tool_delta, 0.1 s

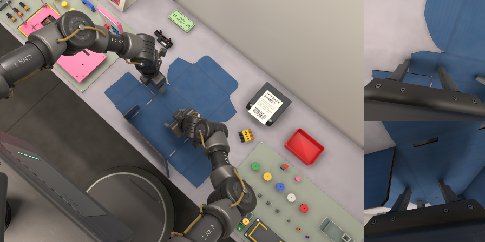R -38 1204 335, -37 84 39, -72 1 -70, 70. L -117 1208 479, 4 100 -3, 69 -5 -72, 72. Base. Camera 1222, -1 97 26, 100 1 0

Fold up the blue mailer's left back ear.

R505501513502501499501 L501508491497500500499 B500500500
